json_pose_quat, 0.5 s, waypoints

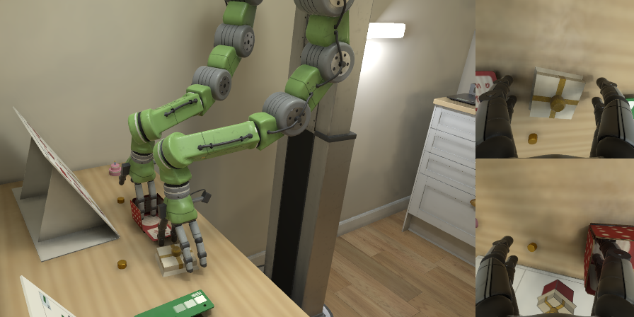R 484 -27 47, 4 -30 -95, -14 94 -31, 126, tips 18 -74 147, 18 73 147, -18 73 147, -18 -74 147. L 444 239 23, -2 14 -99, -14 98 14, 126, tips 18 74 147, 18 -74 147, -18 -74 146, -18 74 147. Base. Camera 725 1002 625, -44 -80 -39, -89 46 6
{"right": {"position": [0.484, -0.027, 0.047], "rotation": [0.010, -0.073, 0.985, -0.155], "gripper": 0.126, "thumb": [0.018, -0.074, 0.147], "index": [0.018, 0.073, 0.147], "middle": [-0.018, 0.073, 0.147], "ring": [-0.018, -0.074, 0.147]}, "left": {"position": [0.444, 0.239, 0.023], "rotation": [0.005, 0.072, -0.995, -0.069], "gripper": 0.126, "thumb": [0.018, 0.074, 0.147], "index": [0.018, -0.074, 0.147], "middle": [-0.018, -0.074, 0.146], "ring": [-0.018, 0.074, 0.147]}, "base": [0.000, 0.000, 0.000]}

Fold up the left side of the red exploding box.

{"right": {"position": [0.482, -0.028, 0.043], "rotation": [0.011, -0.071, 0.984, -0.162], "index": [0.018, 0.075, 0.146], "middle": [-0.018, 0.075, 0.146]}, "left": {"position": [0.446, 0.239, 0.022], "rotation": [0.007, 0.071, -0.995, -0.068], "middle": [-0.018, -0.074, 0.147], "ring": [-0.018, 0.075, 0.146]}}
